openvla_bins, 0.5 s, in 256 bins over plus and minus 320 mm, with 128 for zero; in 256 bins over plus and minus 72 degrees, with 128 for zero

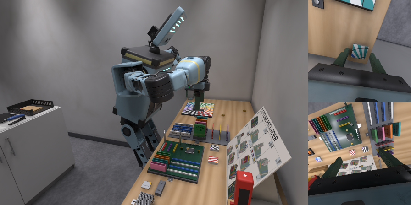R 239 6 906, 5 94 34, 41 -33 85, 110. L 377 -62 1796, 6 94 33, -93 -7 35, 62. Base. Camera 602, -6 -94 -34

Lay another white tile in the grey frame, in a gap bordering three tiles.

128 128 128 128 128 128 255 128 132 129 129 128 127 85 128 128 128
